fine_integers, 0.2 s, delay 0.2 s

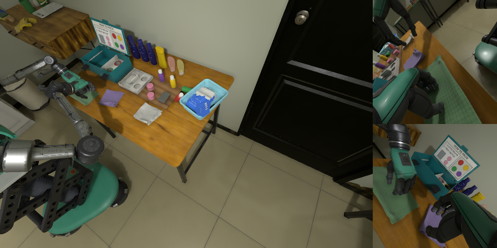R 501 -34 824, 14 5 -99, 93 34 15, 34, tips 15 22 125, 21 71 125, 4 71 125, -13 71 122, -27 73 109. L 529 138 728, 0 0 -100, 8 100 0, 35, tips 15 -22 124, 21 -71 125, 4 -72 125, -12 -72 122, -27 -74 109. Base. Camera 230 -888 1528, 42 30 -86, 48 -87 -7
50097,-3356,82368,17455,24977,1932,3369,1503,2232,12453,2092,7093,12541,402,7108,12502,-1296,7145,12206,-2749,7327,10900,52920,13767,72801,1249,31376,8,3475,1503,-2184,12448,2104,-7139,12509,419,-7180,12537,-1207,-7172,12208,-2738,-7446,10889,0,0,0

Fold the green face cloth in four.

50097,-3356,82369,17455,24977,1932,3363,1520,2229,12424,2085,7131,12499,406,7166,12487,-1299,7149,12203,-2740,7333,10897,52866,13826,72342,1243,31379,14,3480,1513,-2170,12448,2100,-7224,12602,421,-7194,12539,-1204,-7177,12205,-2736,-7464,10889,0,-3,2
